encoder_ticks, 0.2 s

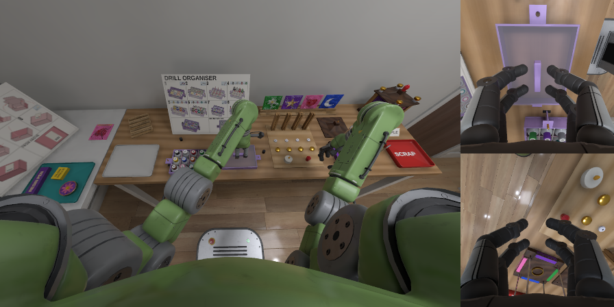R joints 35 -22 95 44 111 158 48, 408 -424 118, 0 0 -100, 88 48 0, 26, tips 18 -21 146, 18 21 147, -18 21 147, -18 -21 147. L joints -31 3 82 17 45 -126 76, 496 -57 61, 0 0 -100, -100 0 0, 28, tips 18 22 147, 18 -22 147, -18 -22 147, -18 22 147. Torso joints 653. Base. Camera 102 -3 685, 52 -1 -85, -2 -100 0
2443,1795,3127,2546,3315,3845,2591,26,18,-21,146,18,21,147,-18,21,147,-18,-21,147,1691,2077,2977,2241,2555,614,2910,28,18,22,147,18,-22,147,-18,-22,147,-18,22,147,653,0,0,2048

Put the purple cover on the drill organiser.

2443,1795,3127,2546,3315,3845,2591,26,18,-21,147,18,22,147,-18,22,147,-18,-21,147,1691,2074,2957,2248,2540,639,2906,28,19,22,147,18,-23,147,-18,-22,147,-18,22,147,653,0,0,2048
